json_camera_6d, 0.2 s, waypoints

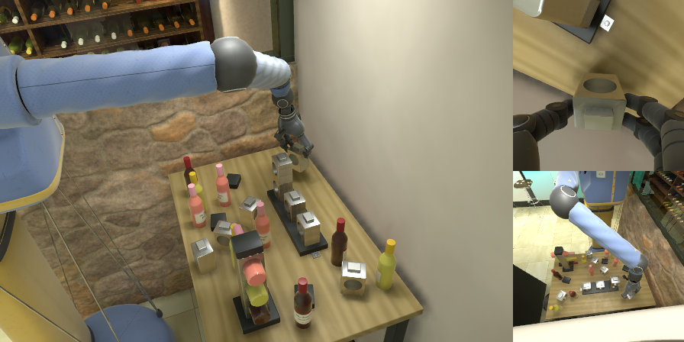R 159 -81 1511, 27 64 72, -69 -40 61, 62, tips 0 -42 176, 15 42 178, -15 42 178. Base. Camera 1010, -8 -79 -61
{"arm": {"position": [0.159, -0.081, 1.511], "rotation": [-0.677, 0.655, -0.335, -0.686, -0.397, 0.610], "gripper": 0.062, "thumb": [0.000, -0.042, 0.176], "index": [0.015, 0.042, 0.178], "middle": [-0.015, 0.042, 0.178]}, "base": [0.000, 0.000, 0.000]}

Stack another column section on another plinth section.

{"arm": {"position": [0.170, -0.070, 1.460], "rotation": [-0.707, 0.636, -0.309, -0.653, -0.418, 0.631], "gripper": 0.047, "thumb": [0.000, -0.021, 0.171], "index": [0.015, 0.025, 0.175], "middle": [-0.015, 0.025, 0.175]}, "base": [0.000, 0.000, 0.000]}
